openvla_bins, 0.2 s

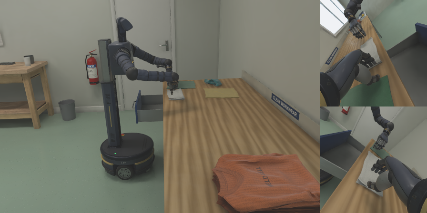R 94 -122 2135, 4 80 60, -2 -60 80, 37, tips 15 21 124, 21 73 125, 4 73 125, -12 74 122, -28 76 109. L 77 -208 2429, 5 99 16, -3 -16 99, 36, tips 15 -22 124, 21 -72 125, 4 -72 125, -13 -73 122, -27 -74 110. Base. Camera 1490, -4 -94 -34

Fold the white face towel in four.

128 128 128 128 128 128 99 128 128 128 128 128 128 128 128 128 128 128 128 128 128 128 128 128 128 128 128 128 94 128 128 128 128 128 128 128 128 128 128 128 128 128 128 128 128 128 128
